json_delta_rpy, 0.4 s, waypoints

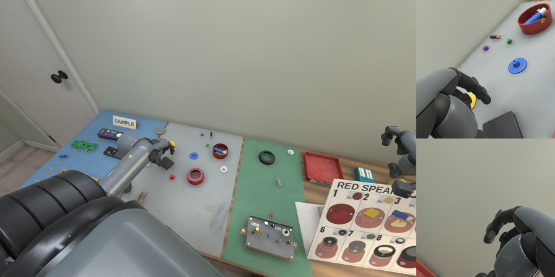R 591 -180 1164, 49 0 -87, 82 34 46, 26, tips 17 17 108, 27 75 109, 6 44 74, -13 40 67. L 381 472 872, 1 0 -100, -99 -12 -1, 40, tips 17 -7 123, 27 -84 125, 6 -43 75, -13 -40 66. Base. Camera 115 45 1515, 55 38 -74, 57 -82 0

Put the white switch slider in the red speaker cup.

{"right": {"position": {"x": 0.1, "y": 0.0, "z": -0.1}, "thumb": {"thumb_x": 0.1, "thumb_y": -0.1, "thumb_z": 0.0}, "index": {"index_x": -0.4, "index_y": 0.1, "index_z": -0.1}, "middle": {"middle_x": 0.0, "middle_y": 0.0, "middle_z": 0.1}, "ring": {"ring_x": -0.2, "ring_y": 0.0, "ring_z": -0.6}}, "left": {"position": {"x": -4.5, "y": 5.7, "z": -31.7}, "rotation": {"roll": 0.1, "pitch": 0.0, "yaw": -1.3}, "thumb": {"thumb_x": 0.1, "thumb_y": 0.0, "thumb_z": -0.1}, "index": {"index_x": 0.7, "index_y": -0.1, "index_z": 0.0}, "middle": {"middle_x": 0.0, "middle_y": -0.4, "middle_z": -0.3}, "ring": {"ring_x": -0.1, "ring_y": -0.2, "ring_z": 0.1}}}
